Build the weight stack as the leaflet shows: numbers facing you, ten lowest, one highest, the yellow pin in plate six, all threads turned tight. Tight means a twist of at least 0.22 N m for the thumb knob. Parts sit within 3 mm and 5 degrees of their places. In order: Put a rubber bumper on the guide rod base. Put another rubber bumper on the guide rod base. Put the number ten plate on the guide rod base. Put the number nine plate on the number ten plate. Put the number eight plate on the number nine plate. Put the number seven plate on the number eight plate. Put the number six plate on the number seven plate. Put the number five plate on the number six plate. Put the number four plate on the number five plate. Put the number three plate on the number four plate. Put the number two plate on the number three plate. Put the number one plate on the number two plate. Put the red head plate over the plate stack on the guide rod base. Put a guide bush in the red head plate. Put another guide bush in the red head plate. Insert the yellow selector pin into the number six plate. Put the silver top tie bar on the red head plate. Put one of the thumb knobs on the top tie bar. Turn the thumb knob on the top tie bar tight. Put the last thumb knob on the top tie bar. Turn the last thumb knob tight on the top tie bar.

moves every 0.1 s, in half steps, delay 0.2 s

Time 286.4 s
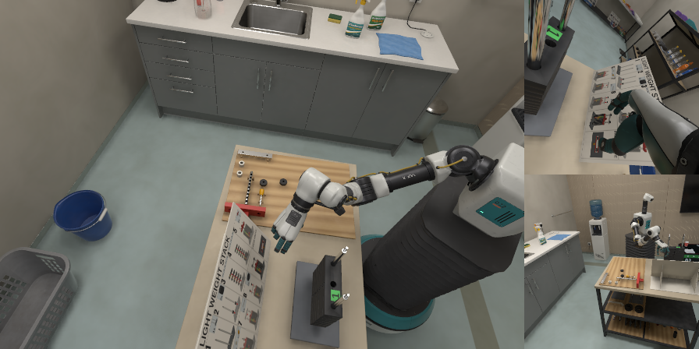C553 R533709340491600503450498413056t515511624i524583625m506582625r490540566l479539560e605706389

R503540500e490550507
R503538500e490550507
R503532500499500501500e487548507
R504522501e486542506
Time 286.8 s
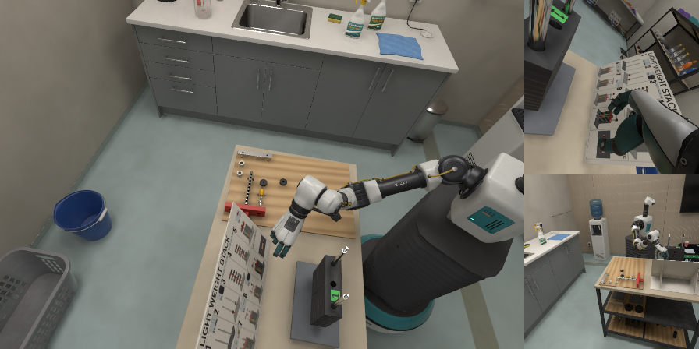C553 R533718340491600503450498413056t515511624i524583625m506582625r490540566l479539560e604717390

R504510501e490526504
R504498501
hold
hold
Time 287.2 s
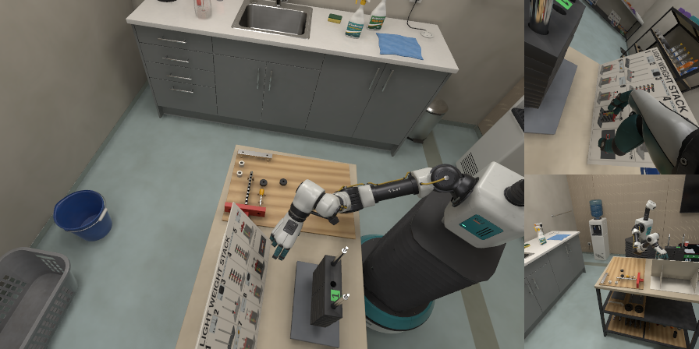C553 R533723340491600502450497413056t515511624i524583625m506582625r490540566l479539560e601725391

hold
hold
R501500501
R497498511501508501500
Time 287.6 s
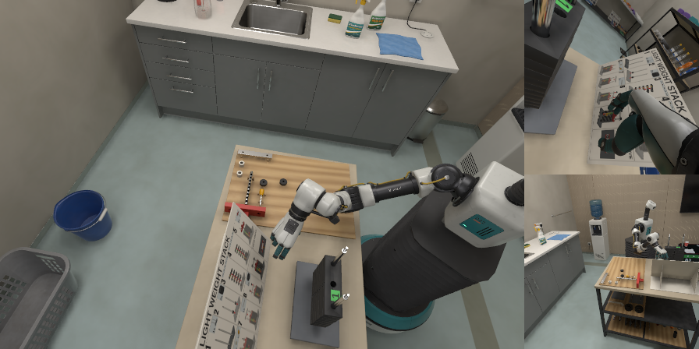C553 R533722340491600502450497413056t515511624i524583625m506582625r490540566l479539560e601725391

R492496526501516501500
R485496544503526500500
R478498557504532499500
R475500565504538499500
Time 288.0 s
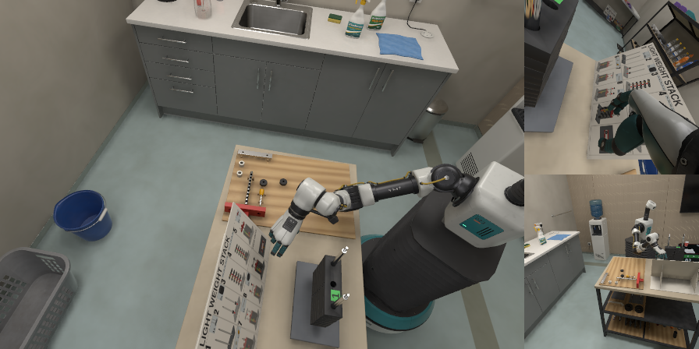C553 R532722343491599503444498417056t515511624i524583625m506582625r490540566l479539560e601725393

R473500568506540500500
R474498567506540500500
R474498567506540500500
R473500565504540501500
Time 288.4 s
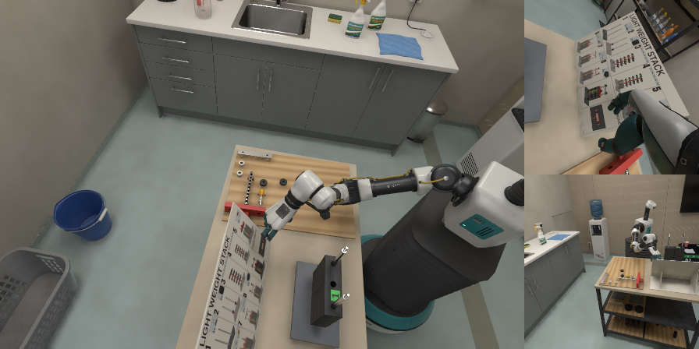C553 R526723357493599509424500435056t515511624i524583625m506582625r490540566l479539560e601724399

R468504564504540501500
R465508558504540501500
R461512554504540501500
R454520544503540503500
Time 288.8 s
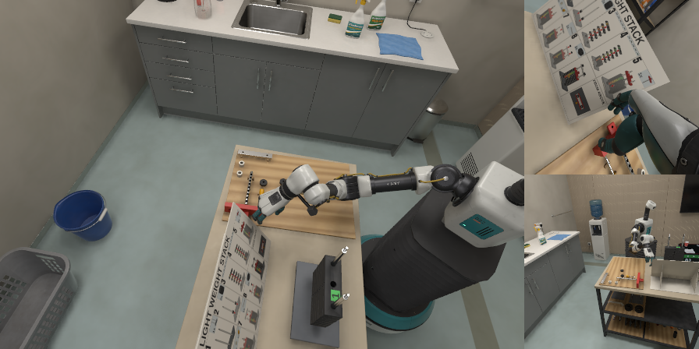C553 R520724370497599513409502459056t515511624i524583625m506582625r490540566l479539560e601723403

R445528536503540503500
R441536526503540503500
R439542519503538503500
R449544512504532504500
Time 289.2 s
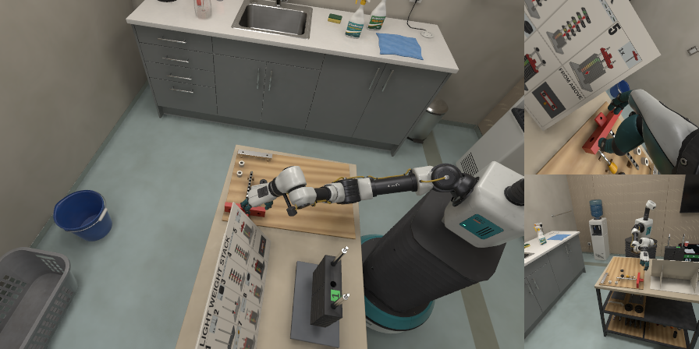C553 R509729380500599515401502487056t515511624i524583625m506582625r490540566l479539560e599721398

R461542509504526504500
R475536506504518504500
R487528504501510504500
R496514501
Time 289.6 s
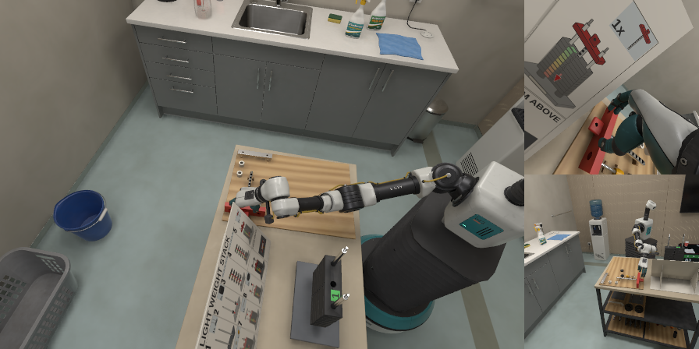C553 R499738383502599517400501509056t515511624i524583625m506582625r490540566l479539560e598716387

hold
R504496499500500500500
hold
hold
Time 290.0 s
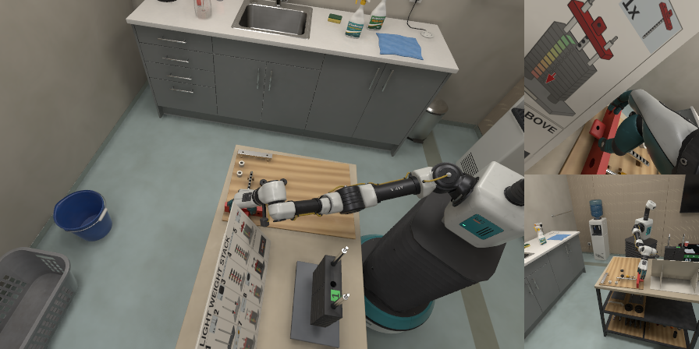C553 R497741383501599517401500511056t515511624i524583625m506582625r490540566l479539560e598715385

R507514504
R510532507
R510542510
R506536508
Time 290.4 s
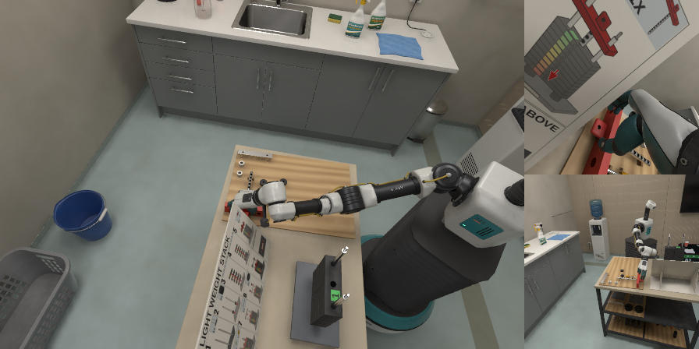C553 R498744383502598517401500511056t515511624i524583625m506582625r490540566l479539560e598716385

R506530508
R506526506
R504514504
hold
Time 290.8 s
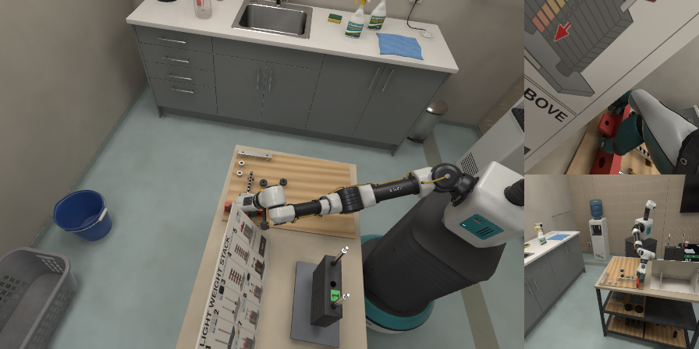C553 R499752385502599517401500511056t515511624i524583625m506582625r490540566l479539560e599721388

hold
Rt500505500i500495500m500495500
hold
Rt500505500i500495500
Rt500504500i500495500m500495500
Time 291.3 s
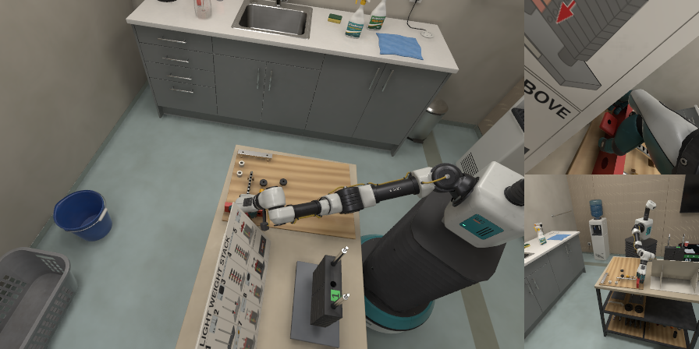C553 R499753385502599517401500511055t515512625i524582625m506582625r490540566l479539560e600722388

Rt500504500i500495500
Rt500504500i500495500m500496500
Rt500504500i500495500m500496500
Rt500504500i500495500m500496500
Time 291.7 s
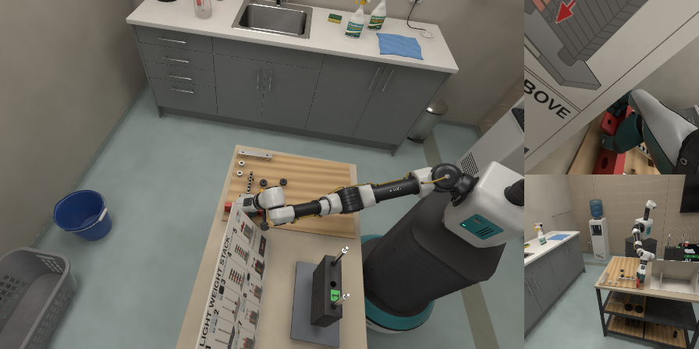C553 R498753385502599517401500511042t515518625i524575625m506575625r490540566l479539560e600722388

Rt500505500i500495500m500496500
Rt500505500i500500499m500499500
Rt500506499i500496499m500498499
Rt501517495i499490497m500492497r500501498l500500498
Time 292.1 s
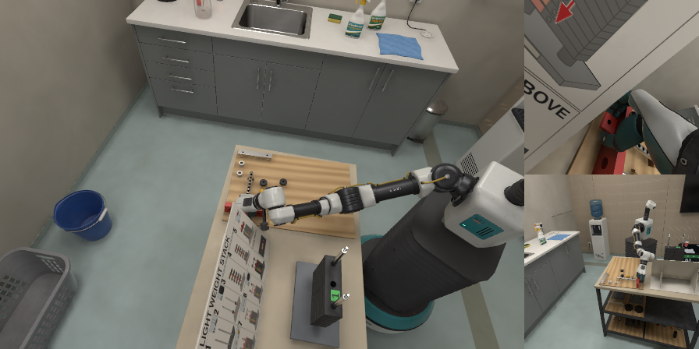C553 R498753385502599517401500511034t515522625i524570626m506571625r490540566l479539560e600722388

Rt502528490i498484496m500486495r500500497l501500497
Rt503530490i498483496m500485495
Rt503530490r500500497l501501497
Rr500500497
Ri498483495l500500498
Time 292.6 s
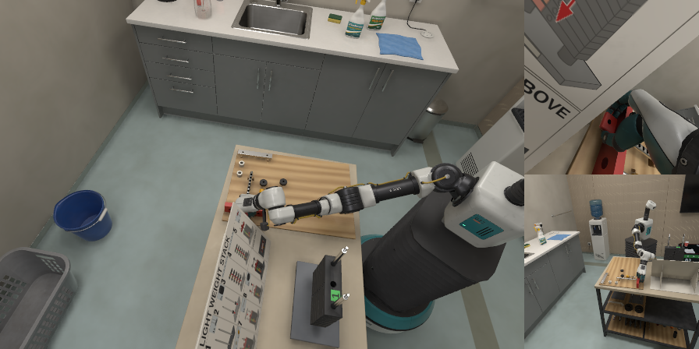C553 R498753385502599517401500511030t515524624i524569625m507570625r491540563l479539557e600722388

Rr500500497l500500498
hold
Rr499501497l500501498
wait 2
R507494498t503530489r500501499l500501498
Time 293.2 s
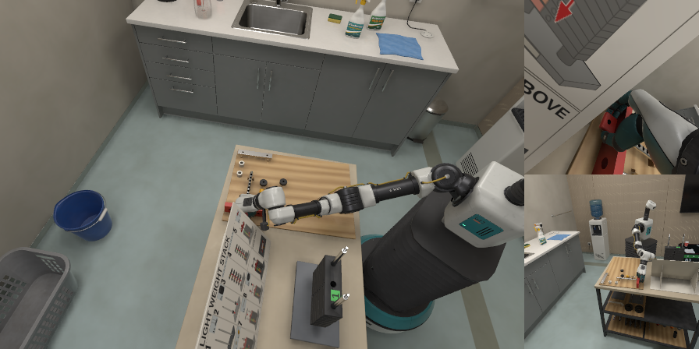C553 R498753385502599517401500512030t515524624i524569625m507569625r490541558l479540553e600722388

hold
hold
Rm499486495r500501499
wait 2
R506492500
R506490500497498500500
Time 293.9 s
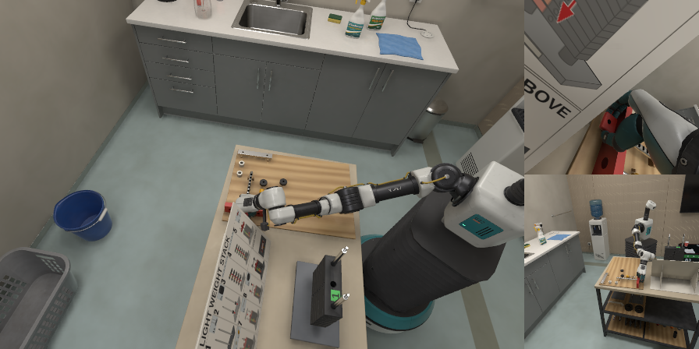C553 R499753385502599517401500512030t515525624i524569625m506570625r490542556l478542551e600722389

R504486501496500501500
R504482501494500503500
R504476501494500503500
R506470503493500504500
R504464504492502509500
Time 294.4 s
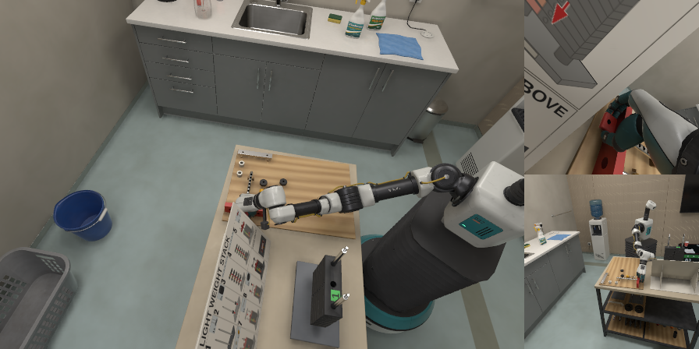C553 R499753385501599515401500511030t515525624i524569625m506570625r490542556l478542551e600723390

R503464506490502510500
R502464507489504511500
R502456507486504511500
R503456508487504513500
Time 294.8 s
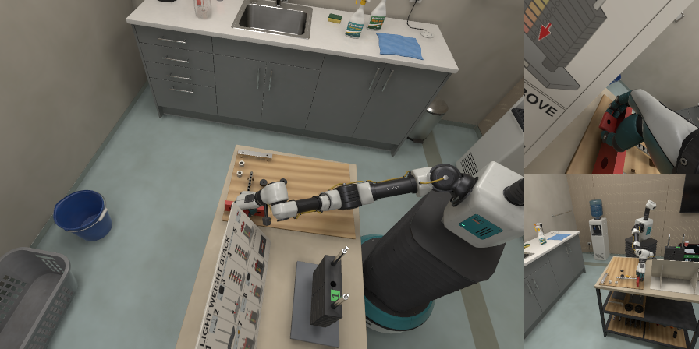C553 R498750385497600509401496512030t516524624i524569625m506570625r490542556l478542551e601724394

R502458510486506514500
R502464510487508516500
R499460513488510519500
R499460513486510520500
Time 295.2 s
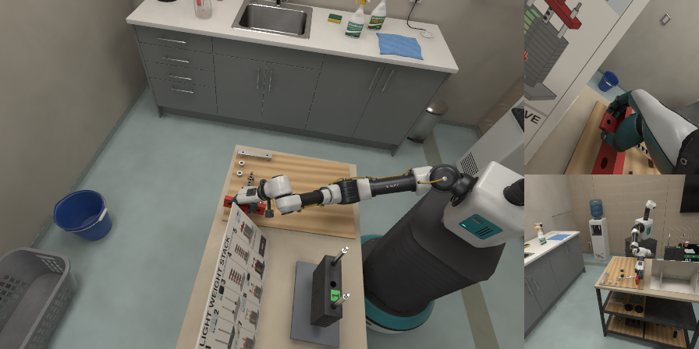C553 R498744387489599501402489516030t516524624i524569625m506570625r490542556l478542551e602725402

R499460516486512520500
R499462516486512520500
R499464516488514521500
R499466516489514520500
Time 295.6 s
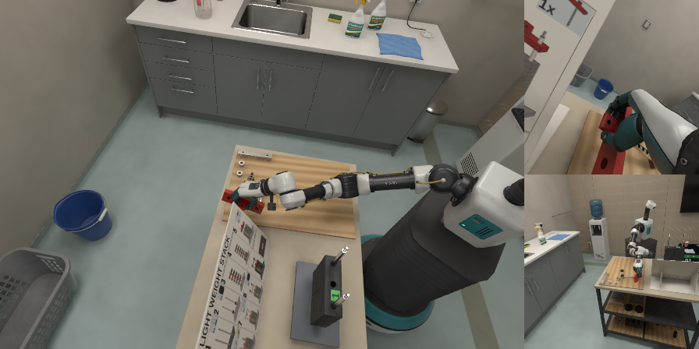C553 R496738389476597493406478525030t515524624i524569625m506569625r490542556l478542551e604726410

R499466516489516520500
R499466516489516520500
R500466517489516520500t504531489r500501500
R500468517490516519500
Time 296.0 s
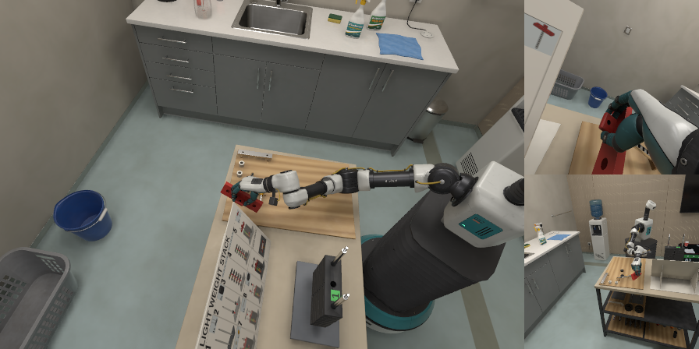C553 R494733391461591488413468537030t515523624i524568625m506569625r490542556l478542551e606727416

R500470517492518520500
R499470518492518520500
R499470518490518519500
R499470518492518517500
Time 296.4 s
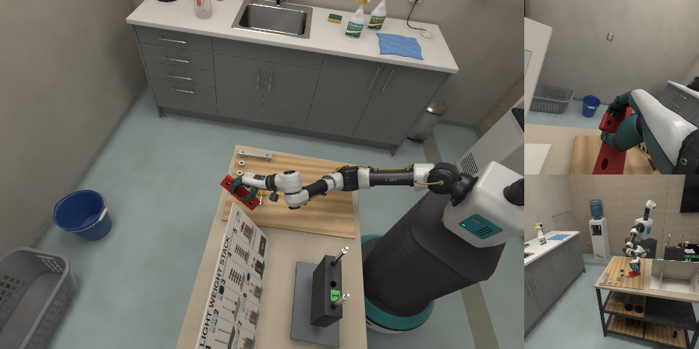C553 R492729395448584487423460549030t515523624i524568625m506568625r490543556l478542551e607727419

R500470517493518518500
R500470517493520518500
R500468520493520518500
R502468521493520518500t506532489i498486496
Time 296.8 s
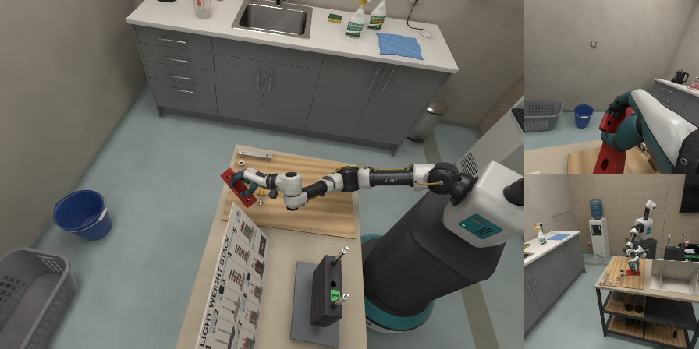C553 R490725399436577490435454561030t514523624i524568625m506568625r490543556l478542551e607728419

R502470521493520518500
R503472520493520518500
R503472520495520517500
R505470521495522517500
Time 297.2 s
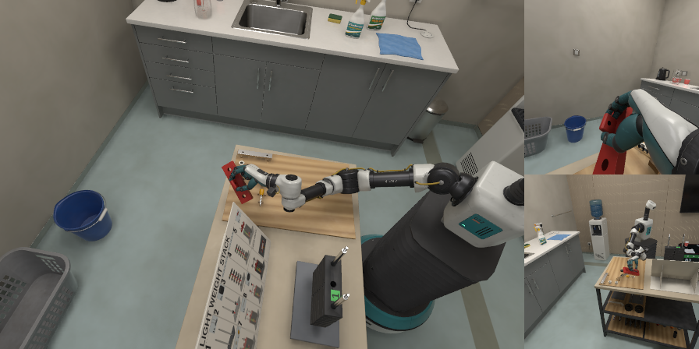C553 R489721403426568496451450572030t514523624i524567625m506568625r490543556l478542551e607729416

R505470521493522516500
R506472520493520516500
R507474521495520517500
R509474523495522517500
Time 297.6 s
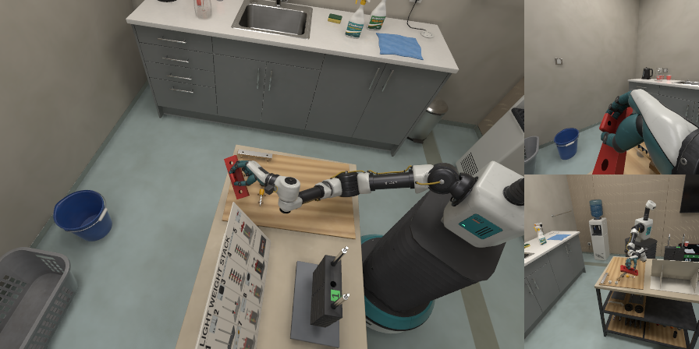C553 R488717408419559505468449580030t514523624i523567625m506568625r490543556l478542551e606729412

R509474523493522516500
R509474523493522516500
R510476524495522517500
R512476525495522517500
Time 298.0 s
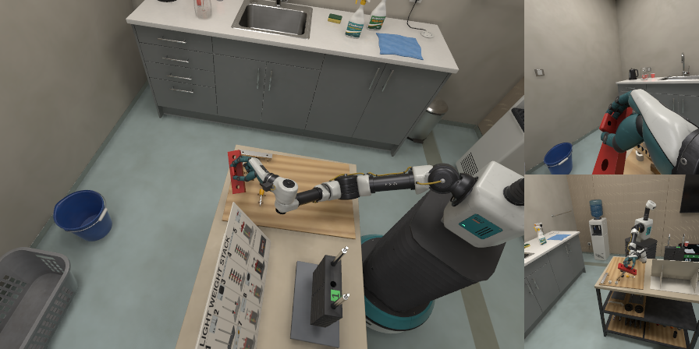C553 R488714412415550514486451586030t514523624i523567625m506568625r490543556l478542551e605729408

R513476524493522516500
R514478522492522514500
R514478522493522516500
R517478525493522516500
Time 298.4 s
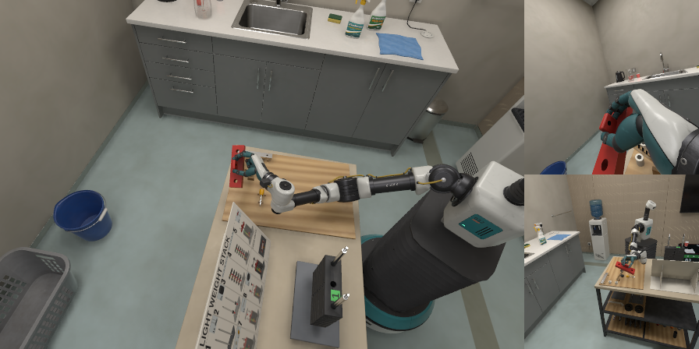C553 R489710418413541526505454589030t514523624i523567625m506568625r490543556l478542551e603727404

R517478525493522516500
R520480525492520514500
R522480524492520514500
R523482525492520514500
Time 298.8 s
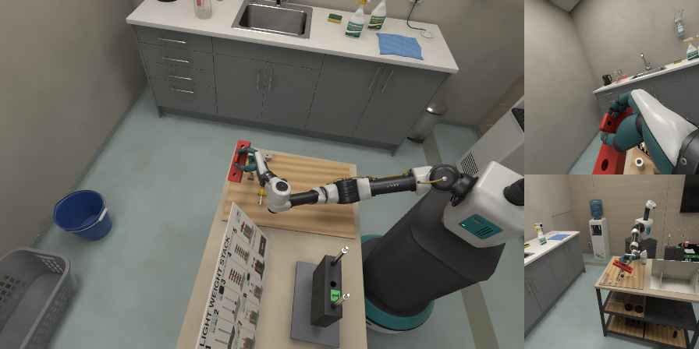C553 R491708423414534537523461589030t514523624i523567625m506568625r490543556l478542551e601724401

R522482524492520514500t507532489
R524484524492518514500
R526484522492516514500
R527486521492514514500
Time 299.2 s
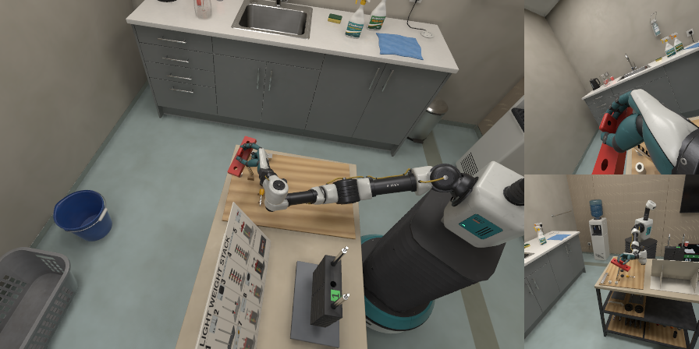C553 R494705428416528547539469587030t515523624i523568625m506568625r490543556l478542551e600722399

R526486519490512513500
R526488519492512511500
R526488519492510511500
R524490518492508511500
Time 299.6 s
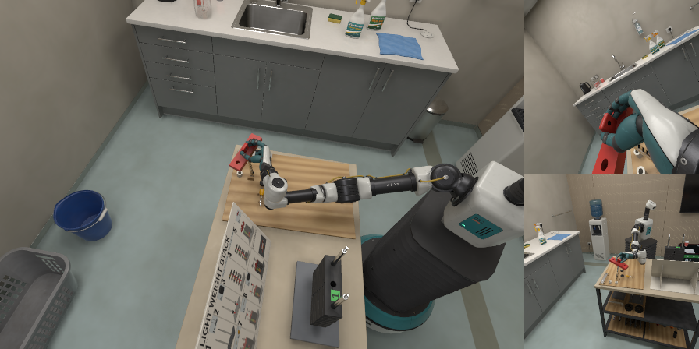C553 R498704433419523554550479584030t515523624i523568625m506568625r490543556l478542551e599721399

R523490517492506511500
R524492515493506510500
R524492515492506509500
R521492512492504509500
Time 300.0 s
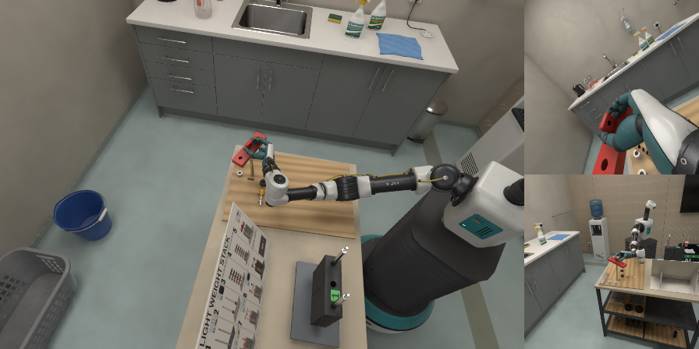C553 R502703437421520557556488582030t515523624i523568625m506568625r490543556l478542551e600721402

R519494512493502507500
R516494510496500507500
R516494510497500506500
R513494507496500504500
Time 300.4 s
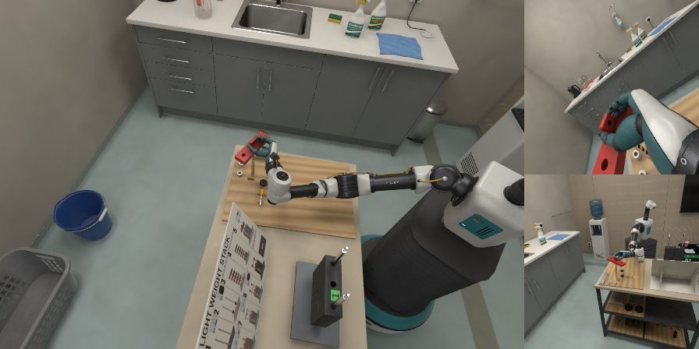C553 R506703439421519559559495581030t515523624i524568625m506568625r490543556l478542551e601722406

R511492506
R509492503497502503500
R507490501
R507486501
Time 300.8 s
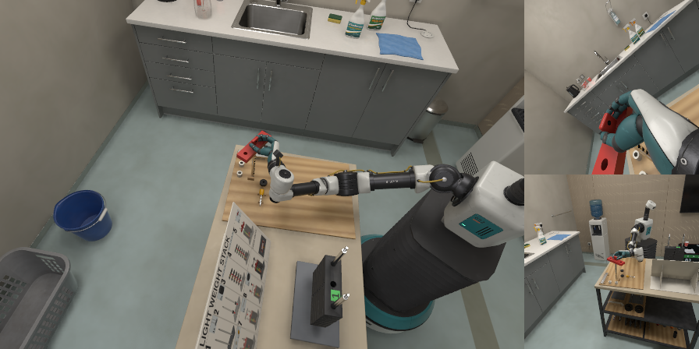C553 R507703441421518558559499581030t515523624i524568625m506568625r490543556l478542551e602723409

R506484500
R507482501
hold
R508480500t508533488
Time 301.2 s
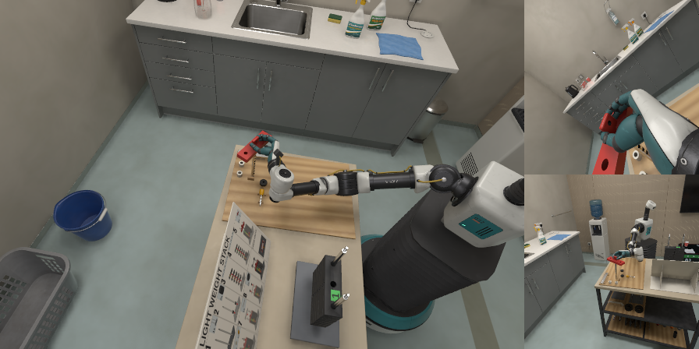C553 R507703441421518559560500580030t514523624i523568625m506568625r490543556l478542551e602723409

R508480500
R507480498
R506484500
R506486500t511532489
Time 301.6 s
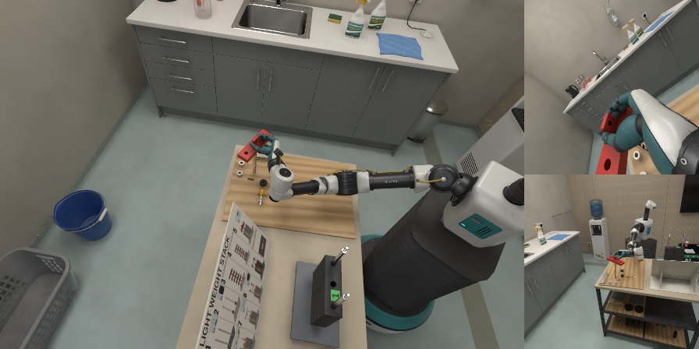C553 R508701441421518559560500580030t513523624i523568625m506569625r490543556l478542551e602723409

hold
hold
hold
R506488500501498501500
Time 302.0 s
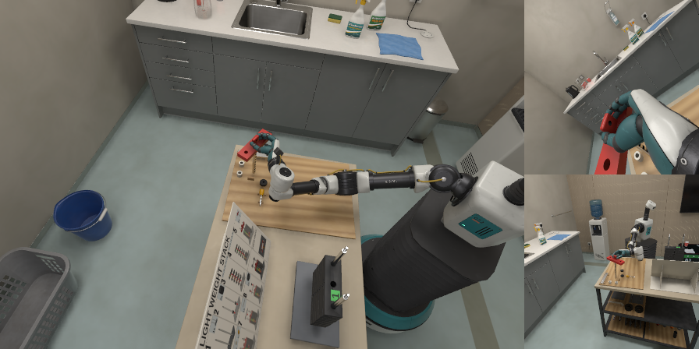C553 R507701441421518559560500580030t514523624i523568625m506569625r490543556l478542551e601722409

R506486500
R507482501
R508480500500498500500
R508480497
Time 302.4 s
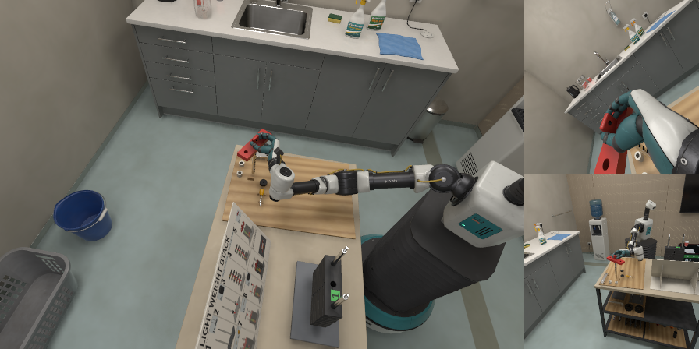C553 R507700441421517558559500581030t514523624i523568625m506569625r490543556l478542551e602722410

R508478491500496500500
R507476487
R507474482500496503500
R508476474500496503500
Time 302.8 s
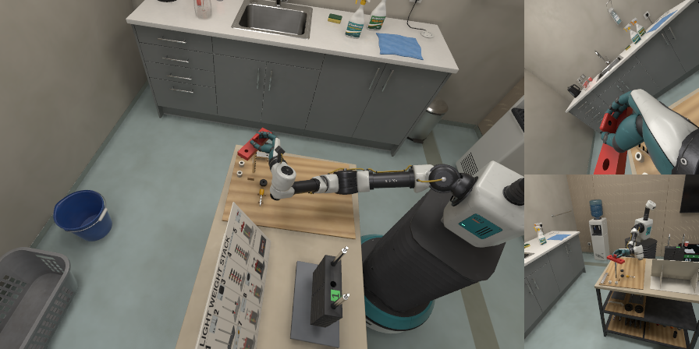C553 R508698441420518557558500582030t514523624i523568625m506569625r490543556l478542551e602722410

R510474470501494501500
R511472469
R514472466500496500500
R515472464500494500500
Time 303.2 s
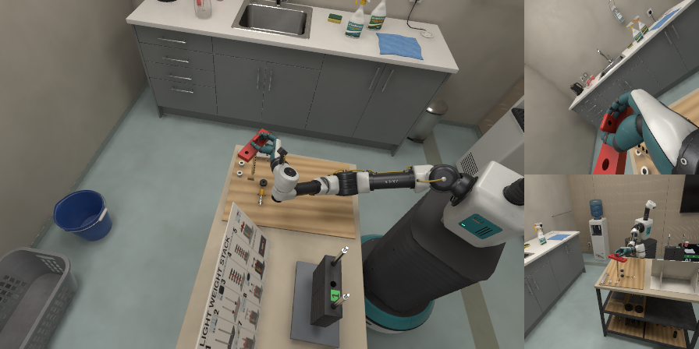C553 R508695436418517554555500584030t514523624i523568625m506569625r490543556l478542551e601722408

R516470463
R519470463500496503500
R524472462500494503500
R526472464501494501500t511532489m499487495
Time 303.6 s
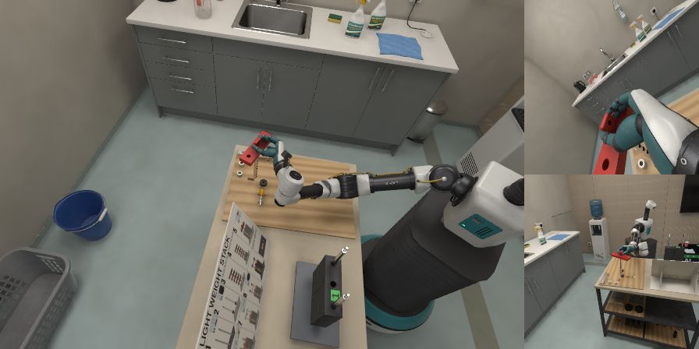C553 R509692429416518552552500585030t514523624i523568625m506569625r490543556l478542551e601723405

R529472467500494500500
R531472468500496500500
R534472468500496500500
R535472470501496501500
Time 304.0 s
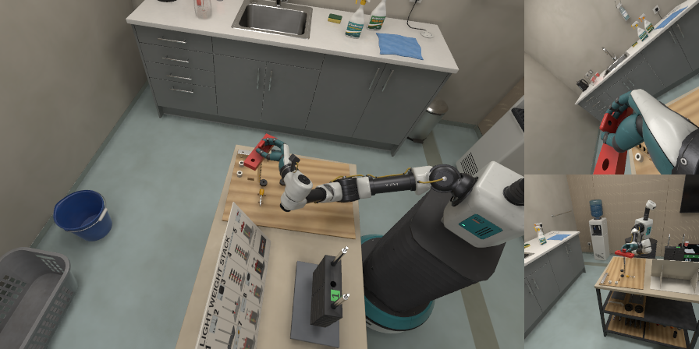C553 R513688421414517548549500587030t515523624i523568625m505569625r490543556l478542551e602725402

R536474474501494501500
R536476477
R537476480499496501500
R535478481499496501500
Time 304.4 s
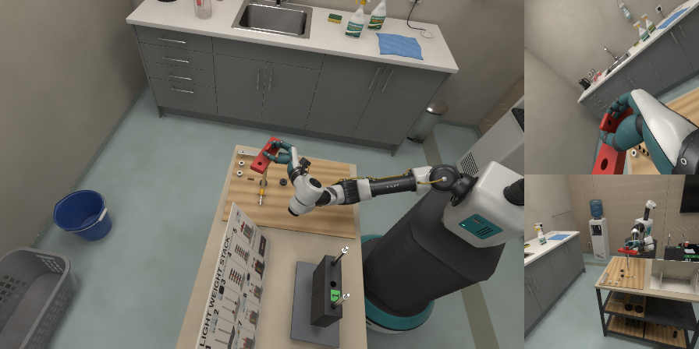C553 R519684415413517545546499589030t515523624i523569626m505568625r490543556l478542551e602727401

R535478484
R532480487501498501500
R528482491
R524484493500498500500t508532489i498484495
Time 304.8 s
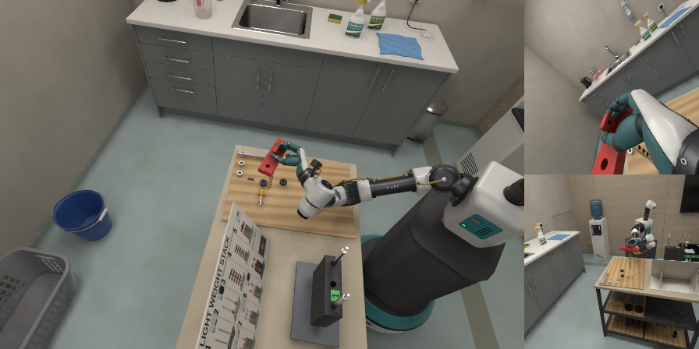C553 R526682411411518543544500590030t516523624i523569626m505569625r490543556l478542551e603728401

R518486496
R514488497
hold
hold
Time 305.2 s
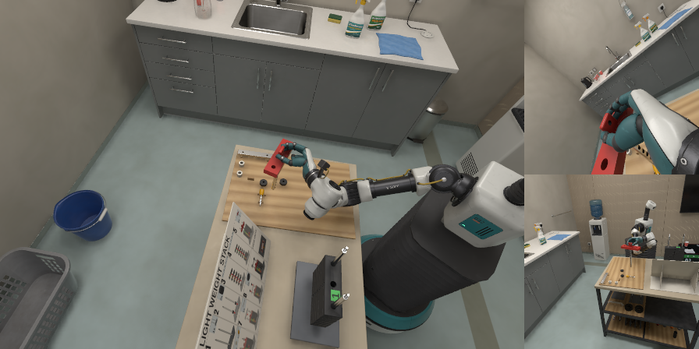C553 R530680409411518542543500591030t515524624i522569625m505569625r490543556l478542551e604729401

hold
R506488500
R506486500
R506484500500498503500
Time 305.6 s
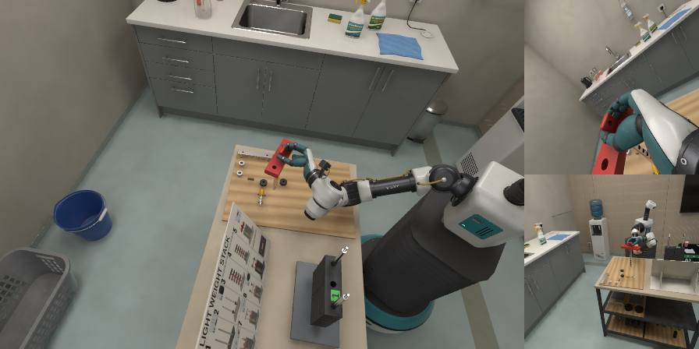C553 R530680409411518542543500590030t515524624i522569625m505569625r490543556l478542551e604729401

R506482500
R506480500500498500500
R506478500500496500500
R506476500
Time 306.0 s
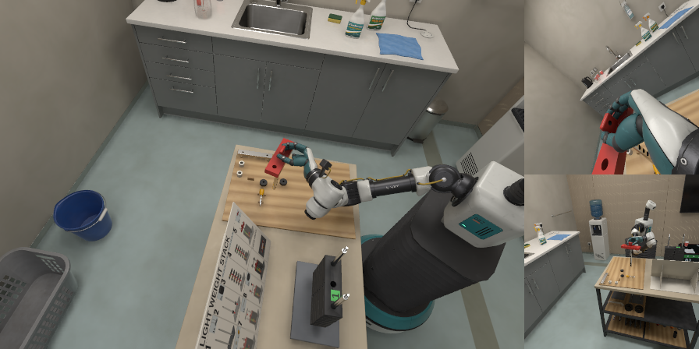C553 R530679409410517541542500591030t515524624i522569625m505569625r490543556l478542551e604729401

R506474500501496501500
R506472500
R506472500500496500500
R507470501499496501500
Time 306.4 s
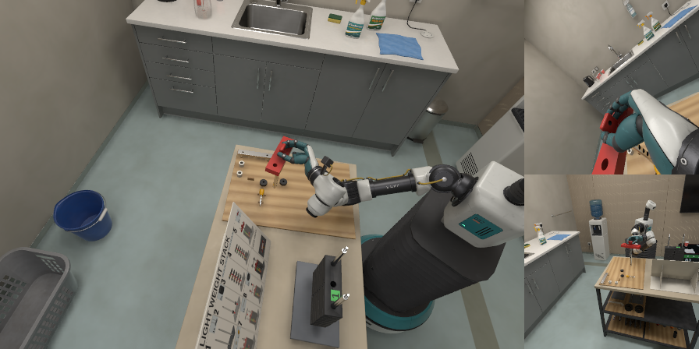C553 R530677409410517539540500592030t515524624i522569625m504569625r490543556l478542551e603728401

R507468501500494503500t508531489i500484495
R506466500501494501500
R506466500501494501500
R507466498500494500500
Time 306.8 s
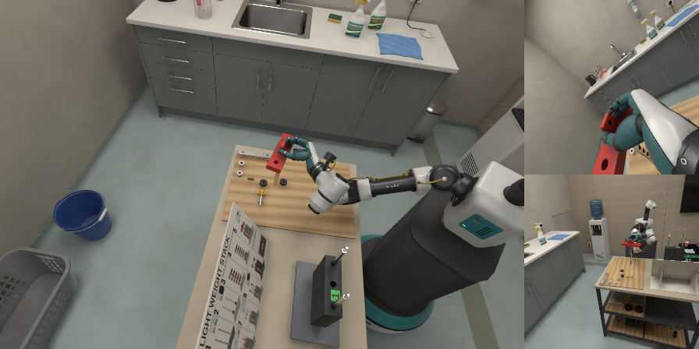C553 R530673409408517536537500593030t515524624i522569625m504569625r490543556l478542551e602726401

R510466496500494500500
R513464490
R517464486501496501500
R520462477501494501500
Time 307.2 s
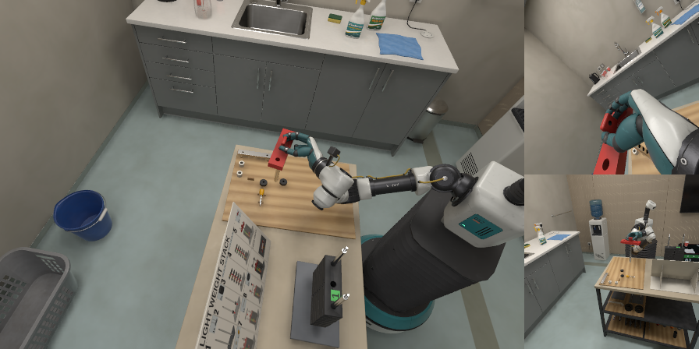C553 R530668409407517532533499594030t514524624i523568625m505569625r490543556l478542551e601724400

R524462470501492501500
R526462464
R529464459499494501500
R528464452499494501500
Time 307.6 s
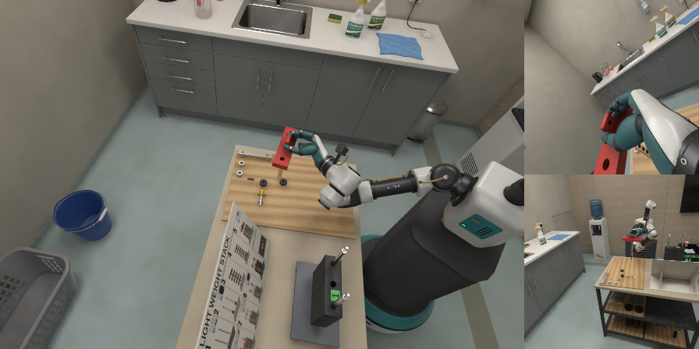C553 R533662404406517529529499596030t514524624i523568625m505569625r490543556l478542551e600722394

R529464447501494501500
R529464442501494501500
R529464436501494501500
R529464430501494501500
